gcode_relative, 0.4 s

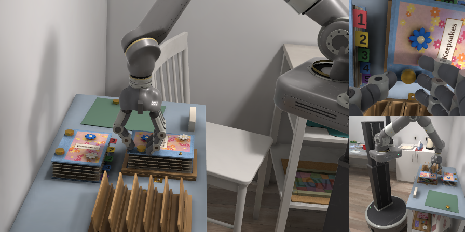R 425 382 94, -3 -3 -100, -77 -63 4, 31, tips 0 -28 176, 30 26 178, 0 26 178, -30 25 178. Base. Camera -428 1441 866, 51 -73 -45, -79 -60 7

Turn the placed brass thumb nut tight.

G91 G1 X-0.1 Y0.3 Z-6.0 A-0.1 B0.0 C5.2 S22.4
M100 (thumb) 0.0 3.6 0.0
M100 (index) 0.0 -4.3 0.0
M100 (middle) 0.0 -3.1 0.2
M100 (ring) 0.0 -1.6 0.2
